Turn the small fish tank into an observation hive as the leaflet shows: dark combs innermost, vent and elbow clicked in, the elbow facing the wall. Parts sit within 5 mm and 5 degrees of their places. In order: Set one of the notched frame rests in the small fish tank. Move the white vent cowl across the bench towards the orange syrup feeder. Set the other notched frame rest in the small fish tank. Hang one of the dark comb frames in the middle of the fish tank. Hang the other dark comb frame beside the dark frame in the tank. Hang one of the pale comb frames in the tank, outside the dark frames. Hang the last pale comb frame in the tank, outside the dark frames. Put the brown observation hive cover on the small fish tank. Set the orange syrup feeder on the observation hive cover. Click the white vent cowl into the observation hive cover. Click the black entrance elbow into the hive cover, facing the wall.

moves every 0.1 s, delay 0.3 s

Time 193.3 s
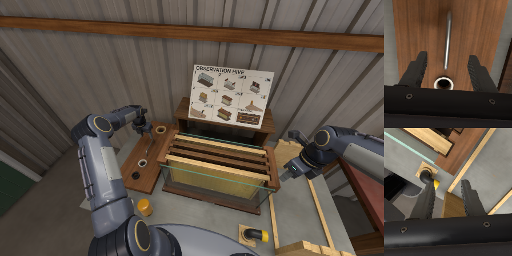C546 R593628311493600506595504532036e585537237 L426679410503599513597500476056e419586332

R544495482498518498500
R545494481497519498500
R544494481497519498500
R537495484498516499500
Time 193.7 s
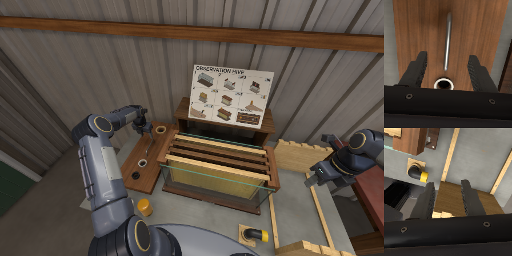C546 R612626304497600504600503505036e585537235 L426679410503599513597500476056e419585332

R528497487499512499500
R516498493499506499500
hold
R500499499
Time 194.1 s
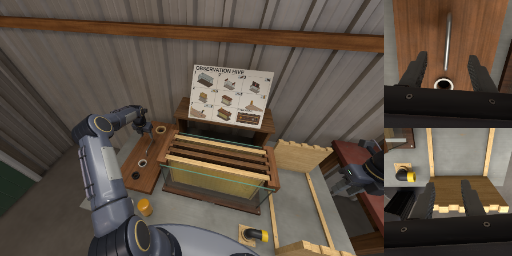C546 R629624297499600501598501479036e587538237 L426679410503599513597500476056e419585332

hold
hold
hold
R499500500
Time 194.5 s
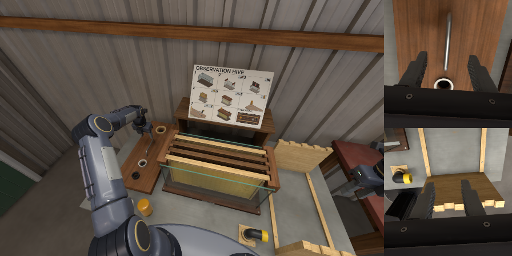C546 R631624296500600500597500476036e587538237 L426679410503599513597500476056e419585331

hold
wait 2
L500513499e497512503
L500528500
L499537500
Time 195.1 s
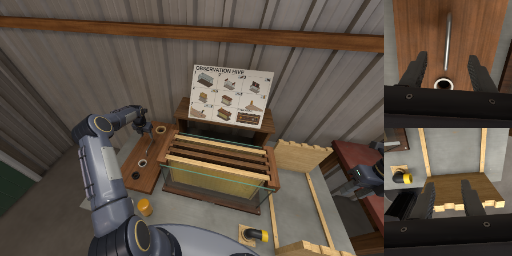C546 R631624296500600500597500476036e587538237 L426679410503599513597500476056e419585332

L499538500
L500536499500499499500
R499500499500501500500 L500529499
L500525499501500500500
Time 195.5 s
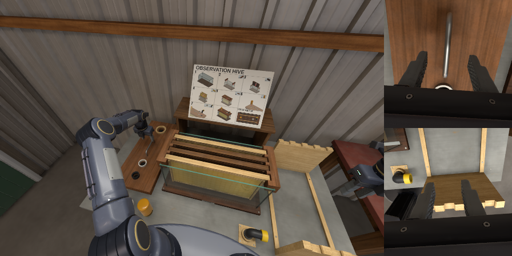C546 R631624296500600500597500476036e587538237 L426690410503599513597500476056e419595335

R500499499 L500522499
L500513499
L500504499
hold
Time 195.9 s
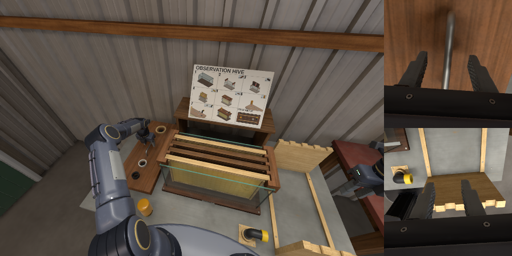C546 R631624296500600500597500476036e587538237 L426703410504599514597500476056e419603337

L500498499500500500460
L500499499500500500460
L500499499500500500460
hold
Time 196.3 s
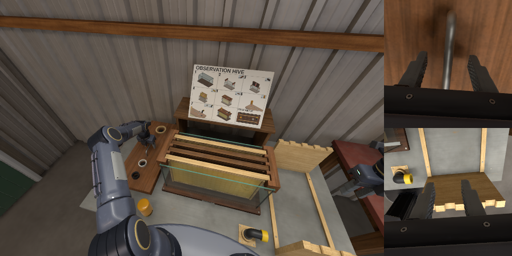C546 R631624296500600500597500476036e587538237 L426706410504599514597500476056e419604337

hold
L500499499500500500460
L500499499500500500468
hold
hold
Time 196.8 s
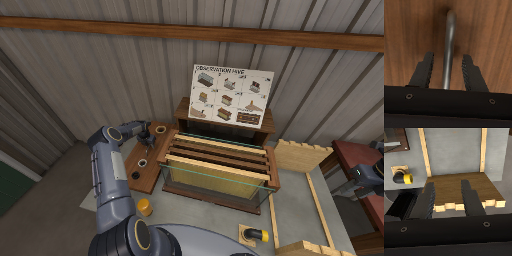C546 R631624296500600500597500476036e587538237 L426706410504599513597500476025e419604337

hold
hold
hold
hold
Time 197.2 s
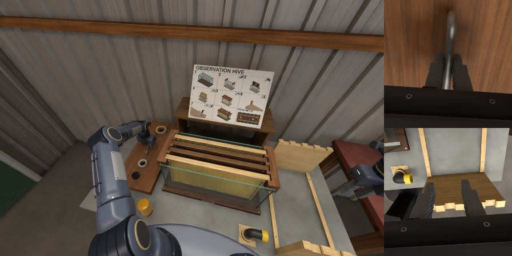C546 R631624296500600500597500476036e587538237 L426706410504599513597500476011e419604337

hold
L500488499
L500477499
L500468501
L501466500
L500476500
L500488500
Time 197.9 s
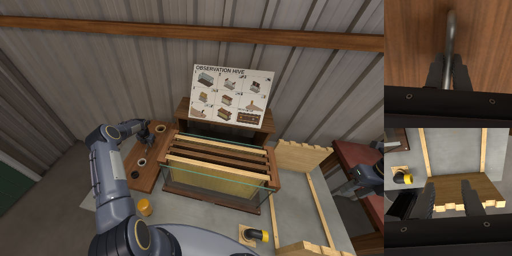C546 R631624296500600500597500476036e587538236 L426699409504599513597500476011e419599335

hold
hold
hold
hold
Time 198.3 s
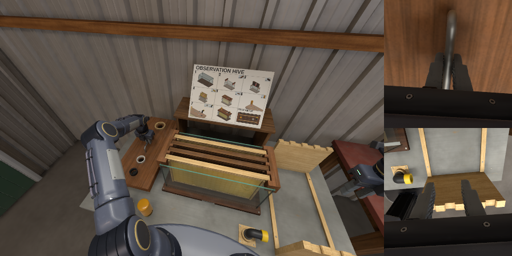C546 R631624296500600500597500476036e587538237 L426695410504599513597500476011e419596335

L500495499
hold
L500495499
L500495499
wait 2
L499482497
L498468495
L496455492501499500500
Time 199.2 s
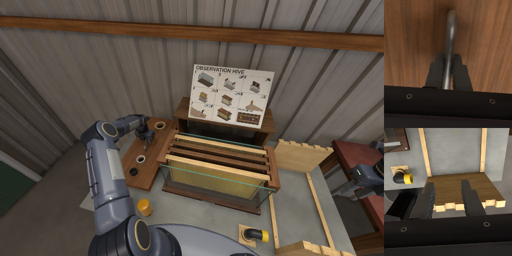C546 R631624296500600500597500476036e587538237 L426694410504599513597500476011e419595335

L496450487500498500500
L494445484500498500500e492465480
L494446482500498500500
L493446480
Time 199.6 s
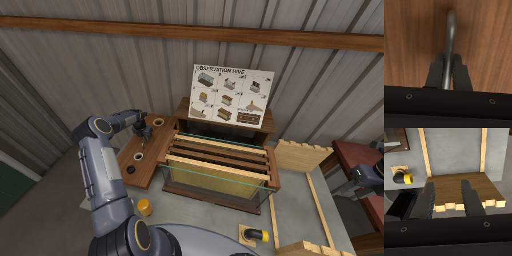C546 R631624296500600500597500476036e587538236 L425679407503599513597500478011e417583329

L494448479500498500500
L494448477500498500500
L496448477500497500500
L499447477500497500500
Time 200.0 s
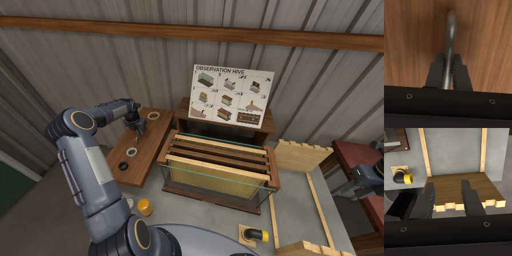C546 R631624296500600500597500476036e587538237 L422658399503599513598500480011e415569319

L503448477499496500500
L510450476499493500500
L518454475499489499500
L527462476500485499500
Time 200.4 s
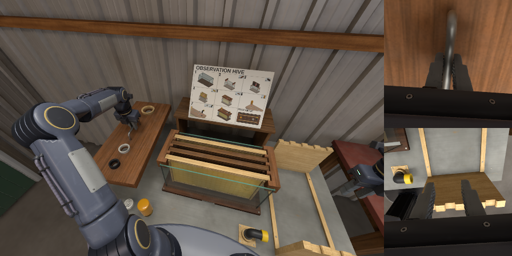C546 R631624296500600500597500476036e587538237 L421637390502599512599500485011e416556307

L534471478501484500500
L539479479501483500500
L539485481501483500500
L541488482501483500500
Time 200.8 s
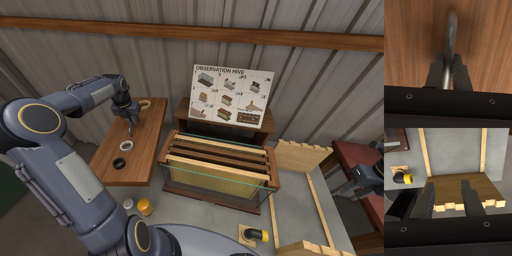C546 R631624296500600500597500476036e587538237 L432622380500599513600499506012e422546296

L542490483500483500500
L542492484500483500500
L544494484500483500500e508499506
L546495484500483499500
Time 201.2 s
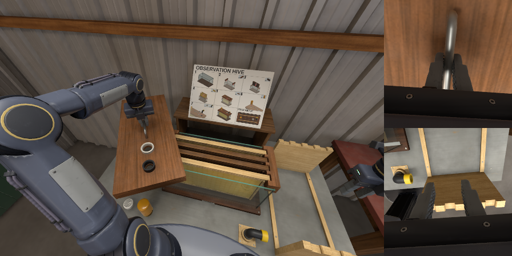C546 R631624296500600500597500476036e587538237 L448618373496599513594500533012e427542292

L547496484500483499500
L547497486500483500500
L549498486500483500500
L550499487501483499500
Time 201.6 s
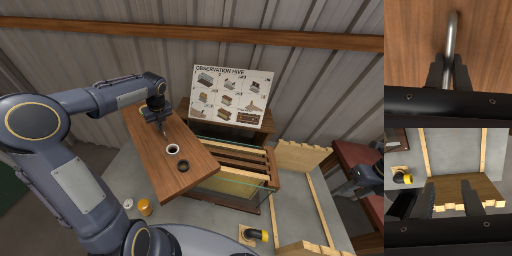C546 R631624296500600500597500476036e587538237 L468617366492599511582500558012e431542295

L552500487501483499500
L551500488500484499500
L552501489500484499500
L551502490500484499500
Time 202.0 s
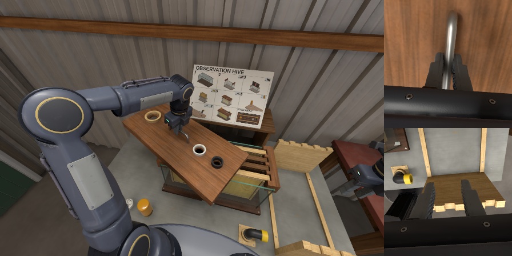C546 R631624296500600500597500476036e587538237 L489619361489599509563500578012e441542302

L550504490500485499500
L549507491500486499500e536513518
L544510492500487499500
L536511494500489500500
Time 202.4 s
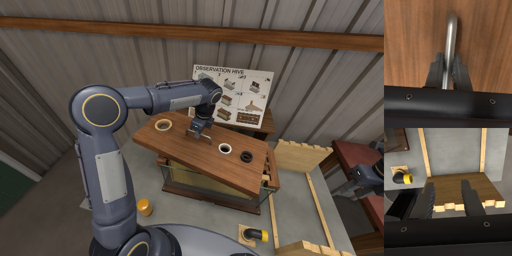C546 R631624296500600500597500476036e587538237 L512621357488599505540500591012e456546309

L525509495501493500500
L512504497501497500500
hold
hold
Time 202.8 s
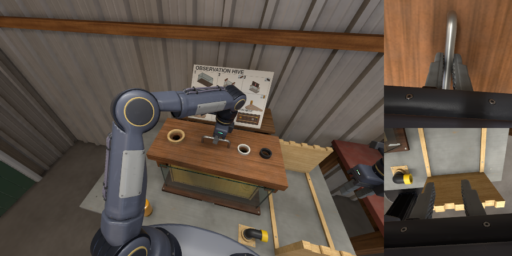C546 R631624296500600500597500476036e586538237 L528627354487599503524500597012e469551314

hold
hold
hold
L498496500
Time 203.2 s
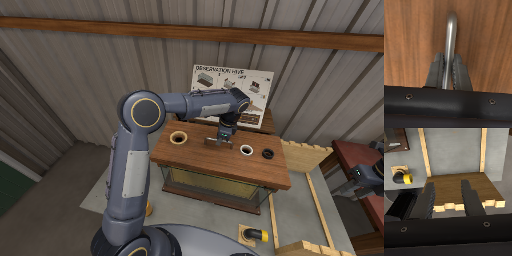C546 R631624296500600500597500476036e587538237 L529628354487599503524500597011e470551314

hold
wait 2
L499503498500500501500
L500510498
L500514498
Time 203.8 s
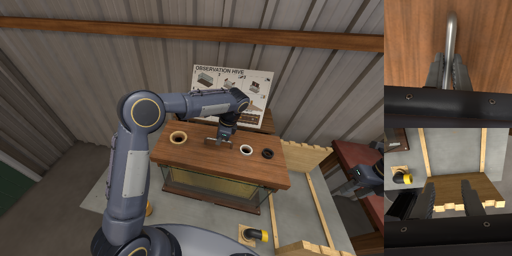C546 R631624296500600500597500476036e587538237 L528628354487599503524500597011e470551314

L499512499
L498510499
L498510499
L499510499
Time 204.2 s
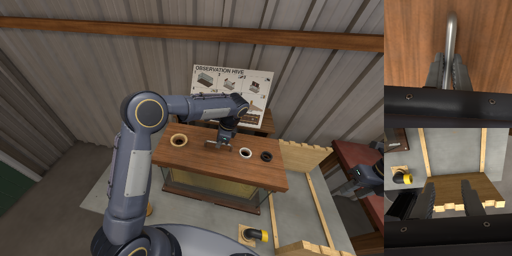C546 R631624296500600500597500476036e587538237 L529634354486599503524500597011e471553316

L499509499
L499504499
hold
hold
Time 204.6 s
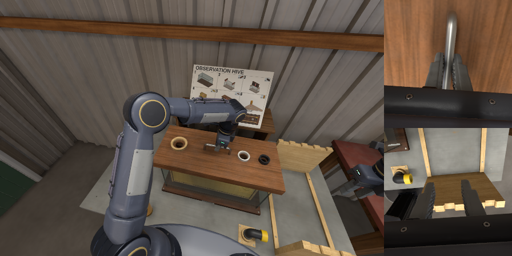C546 R631624296500600500597500476036e587538237 L529640354486599503524500597012e472554317

L499503498499500500532
hold
hold
hold
hold
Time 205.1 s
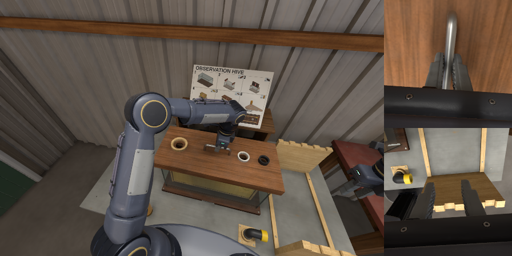C546 R631624296500600500597500476036e587538237 L529640355486599503524500597011e473554318

hold
L498499499
hold
hold
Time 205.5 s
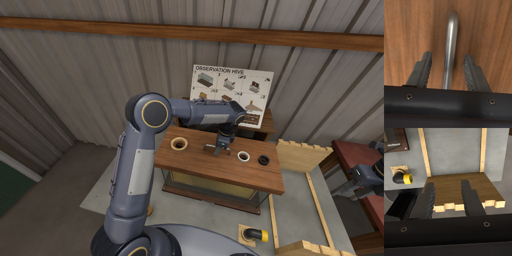C546 R631624296500600500597500476036e587538237 L529641354486599503524501597044e473555318

L499490500
L499481500
L499475499
L499474499
L499476499e496496497
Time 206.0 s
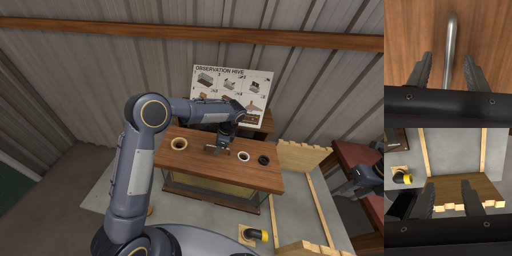C546 R631624296500600500597500476036e587538237 L529637354486599503524501597044e472554317

L499481499e497498499
L498489500
hold
hold
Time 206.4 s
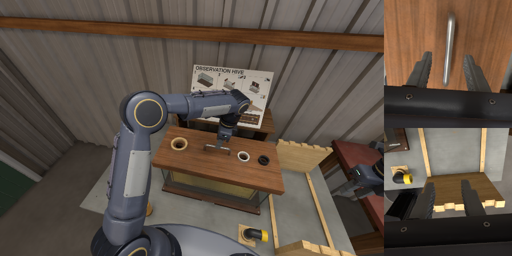C546 R631624296500600500597500476036e587538237 L529628354486599503524501597044e470552315

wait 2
B500499500
B497491500
B492478500
B487463499
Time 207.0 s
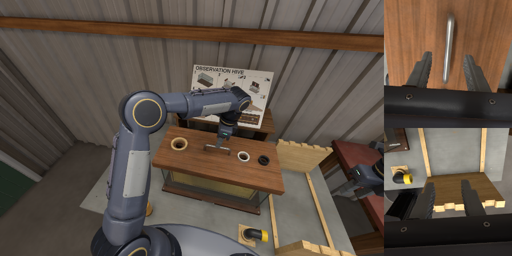C546 R631624296500600500597500476036e587538237 L529627354486599503524501597044e471552315

B484453498
B483450498
B484453499
B487462499
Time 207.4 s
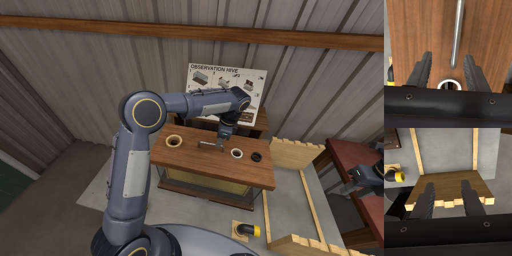C546 R631624296500600500597500476036e587538237 L529627354486599503524501597044e471551315

B491476499
B497490500
hold
R498499500
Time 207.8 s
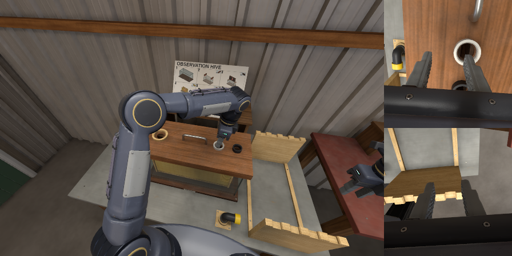C545 R630625297499600500597501476036e585538238 L528627355485599503524501597044e469552316

hold
hold
hold
hold
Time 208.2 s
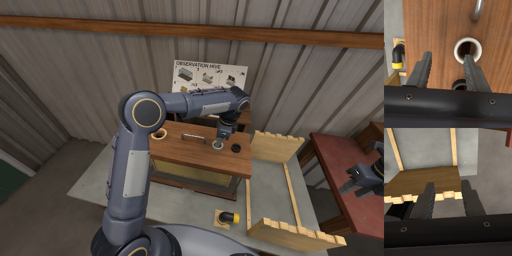C546 R631624296500600500597500476036e587538237 L529627355486599502524501597044e471552315

L485501497500504500500
L471503493499508499500
L459504490499511499500
L451505488499513499500
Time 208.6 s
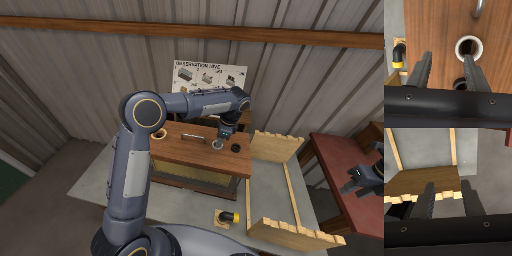C546 R631624296500600500597500476036e587538237 L527627354486599503526501597044e468551314

L448506488499515499500
L447507487499515499500
L446508487498516499500
L448508487498516500500
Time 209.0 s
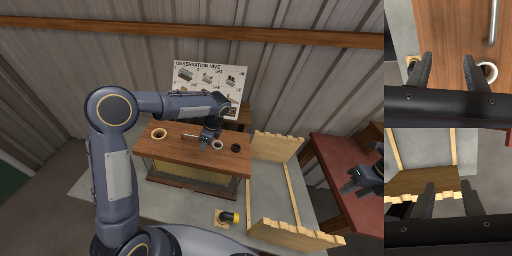C546 R631624296500600500597500476036e587538237 L508630350488599504544502590044e452545308

L448509487498516500500
L448511486498516499500
L447512486499516499500
L449513486499516499500
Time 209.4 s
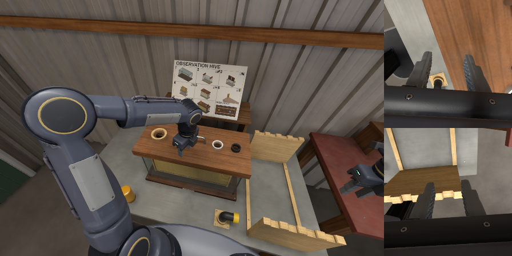C546 R631624296500600500597500476036e587538237 L486634345490599504564503577044e437540297

L449516486498517499500
L451519487498518500500
L452523489498519500500
L454527490498518499500
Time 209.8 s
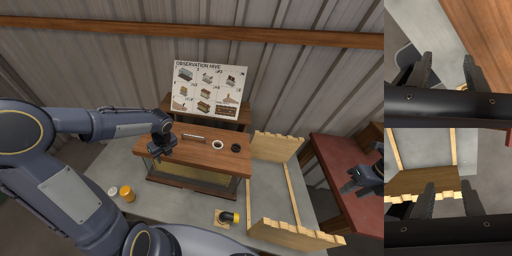C545 R631624297500600500597500476036e587538238 L464640339494600504581503559044e429538284

L457529491499518499500
L457532491499519499540
L459533491498519500540
L460534491498519500540e485511516
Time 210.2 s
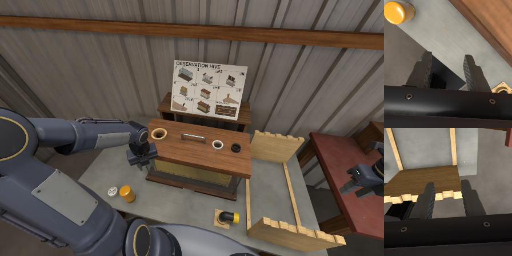C546 R631624297500600500597500476036e587538238 L444651335496600504594502535044e426538280

L462535491499519499536
L462537491499519499500
L464537492499519500500
L467536492499518500500
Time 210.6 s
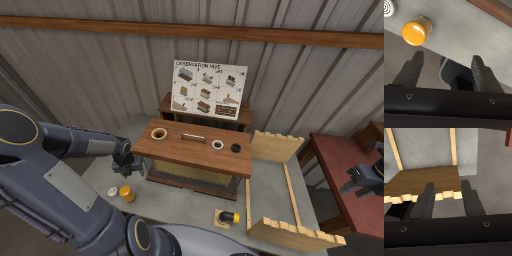C546 R631624297500600500597500476036e587538238 L427666332499600502600501508081e420543287

L474529493499515499500
L480522494499511499500
L489511497500506500500
hold
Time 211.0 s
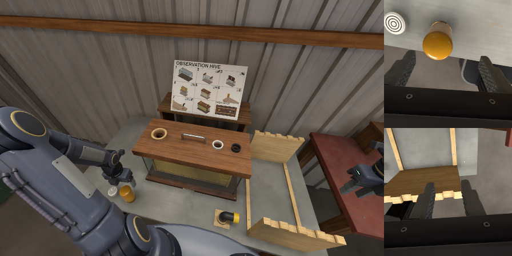C546 R631624297500600500597500476036e587538238 L413682329500600500598500482088e410552295

L500499499
hold
hold
hold
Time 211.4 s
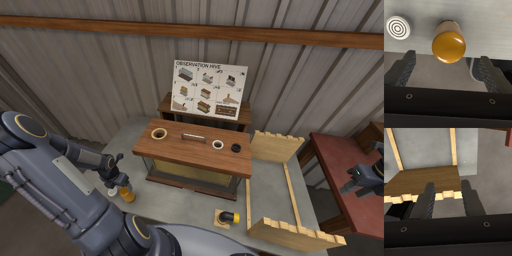C546 R631624297500600500597500476036e587538238 L410685328501600500597499476088e408554296

L501499499
hold
L501499499
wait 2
L500500499
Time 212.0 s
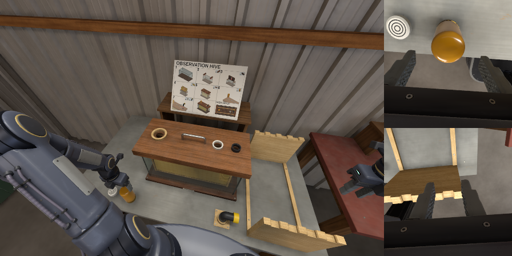C546 R631624297500600500597500476036e587538238 L411684328500600500597500476088e408554296

L500505499
L500514500
L500521499
L499522499
L500522499
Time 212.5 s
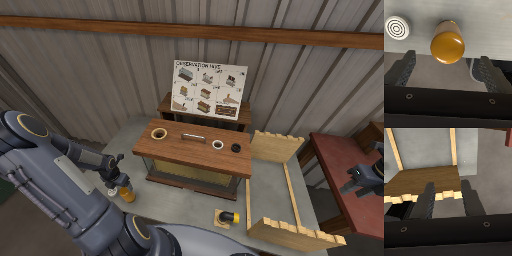C545 R631624297500600500597500476036e587538238 L411687328500600500597500476088e408556299

L500521499
L500520499500500501500
L500519499
L500514500
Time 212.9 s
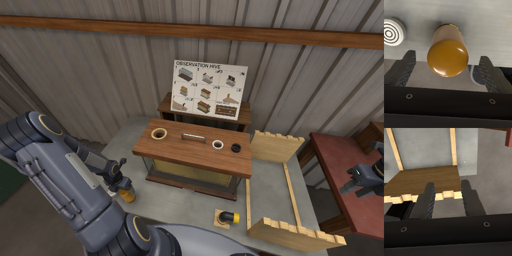C546 R631624297500600500597500476036e587538238 L411697328500600500597500476088e407563307

hold
L500500499
hold
L500500499500500500460
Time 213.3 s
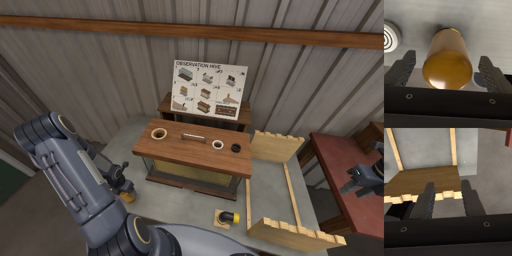C546 R631624296500600500597500476036e587538237 L411703328500600500597500476088e408568313

L500500499500500500460
L500499499500500500460
L500499499500500500460
L500499500500500500460
